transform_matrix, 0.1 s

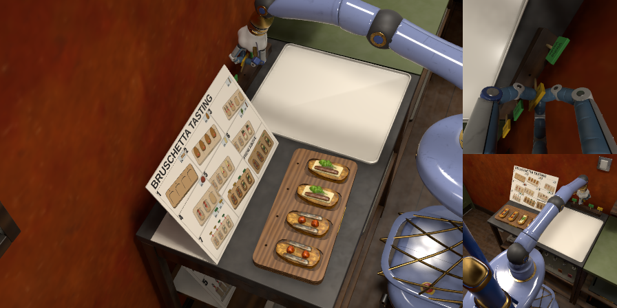R 799 -59 92, 36 0 -93, 93 0 36, 5, tips 0 -15 133, 7 4 133, -6 4 133. Base. Camera 186 1116 1309, 31 -54 -78, -90 -43 -7
matrix: 0.001 0.932 0.361 0.799 1.000 0.000 -0.001 -0.059 -0.001 0.361 -0.932 0.092; gripper: 0.005; thumb: 0.000 -0.015 0.133; index: 0.007 0.004 0.133; middle: -0.006 0.004 0.133
base: 0.000 0.000 0.000

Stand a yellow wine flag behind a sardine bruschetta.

matrix: 0.000 0.933 0.360 0.800 1.000 0.000 -0.001 -0.059 -0.001 0.360 -0.933 0.094; gripper: 0.000; thumb: 0.000 -0.013 0.132; index: 0.005 0.002 0.131; middle: -0.003 0.002 0.131
